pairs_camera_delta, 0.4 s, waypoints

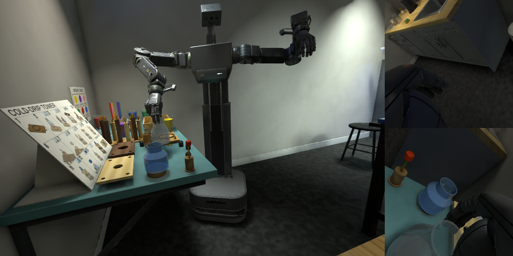R -145 -35 747, 7 97 23, -7 24 -97, 42, tips 13 12 104, 20 66 105, 5 66 105, -8 33 50, -18 33 45. L 503 -334 808, 7 97 24, 22 -25 94, 81, tips 13 10 103, 18 -89 104, 3 -90 105, -11 -90 102, -24 -88 86. Base. Camera 1032, -7 -97 -24

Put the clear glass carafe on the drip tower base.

R: position x=-10 y=-58 z=+112 rotation rx=-0.2 ry=-6.2 rz=-1.9 grip=-15 thumb thumb_x=+1 thumb_y=+16 thumb_z=-3 index index_x=-1 index_y=-8 index_z=-1 middle middle_x=+0 middle_y=-8 middle_z=-2 ring ring_x=+0 ring_y=+1 ring_z=-2 little little_x=+0 little_y=+1 little_z=-1 | L: position x=+0 y=+0 z=+0 rotation rx=-0.1 ry=+0.0 rz=-0.1 | base forward=+0 left=+0 turn_left=+0.0
